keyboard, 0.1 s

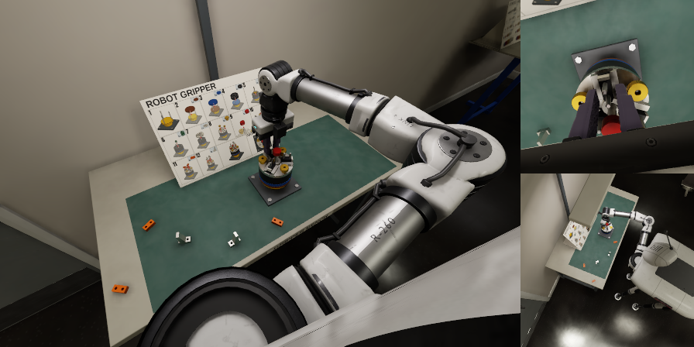R 34 468 482, -1 100 1, 86 0 52, 22. Base. Head -21 51. Camera 1469, 0 78 63, 100 0 0

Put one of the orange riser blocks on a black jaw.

> r25 s1
